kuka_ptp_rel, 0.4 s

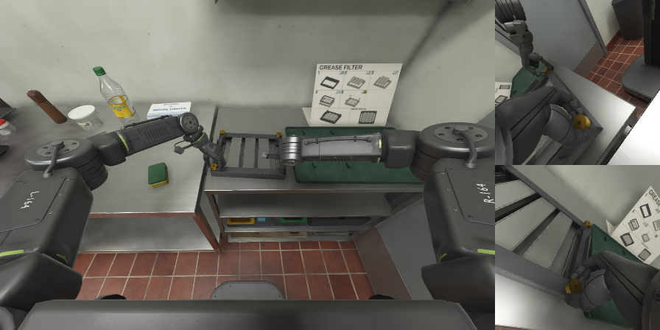R joints 89 36 -113 104 50 -69 99, 538 -140 54, -10 3 -99, 95 -30 -11, 23, tips 13 20 104, 20 56 105, 5 57 106, -8 35 47, -18 35 43. L joints 79 33 -96 70 117 -65 -76, 552 135 54, 2 10 -99, 22 97 11, 24, tips 13 -19 104, 20 -56 105, 5 -56 105, -8 -34 48, -18 -35 43. Torso joints 790. Base. Head 0 50. Camera 132 0 575, 63 0 -77, 0 -100 0

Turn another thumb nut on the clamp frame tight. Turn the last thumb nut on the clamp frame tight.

R: PTP_REL {A1 5.71, A2 4.76, A3 -6.99, A4 -3.14, A5 16.94, A6 28.92, A7 -53.57}
R: GRIP(36.9)
R: SET_thumb({thumb_x 0.0, thumb_y -5.4, thumb_z 0.2})
R: SET_index({index_x 0.3, index_y 8.2, index_z 0.0})
R: SET_middle({middle_x 0.0, middle_y 6.6, middle_z 0.2})
R: SET_ring({ring_x 0.1, ring_y -1.1, ring_z 3.0})
R: SET_little({little_x 0.1, little_y -2.1, little_z 2.3})
L: PTP_REL {A1 9.76, A2 6.46, A3 -14.80, A4 19.11, A5 -25.04, A6 24.55, A7 66.48}
L: GRIP(35.2)
L: SET_thumb({thumb_x -0.4, thumb_y 6.0, thumb_z 0.4})
L: SET_index({index_x 0.0, index_y -5.9, index_z 0.0})
L: SET_middle({middle_x 0.0, middle_y -6.5, middle_z 0.1})
L: SET_ring({ring_x 0.1, ring_y 1.0, ring_z 3.3})
L: SET_little({little_x -0.3, little_y 1.5, little_z 2.6})
SET_torso({t1 -1.4})
